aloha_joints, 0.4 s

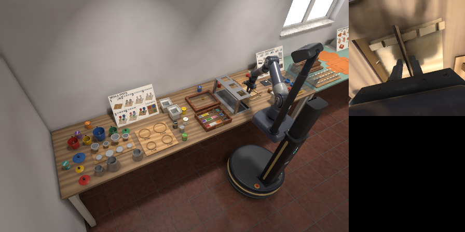R joints 20 71 67 -1 42 66, 563 -187 36, -1 -1 -100, 100 7 -1, 25. Torso joints 589. Base. Camera -680 1373 1510, 62 -32 -72, -45 -89 1
[0.353, 1.242, 1.170, -0.010, 0.732, 1.152, 0.23, 0.589, 0.000, 0.000, 0.000]

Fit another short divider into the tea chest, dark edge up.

[0.351, 1.245, 1.160, -0.010, 0.741, 1.155, 0.00, 0.589, 0.000, 0.000, 0.000]
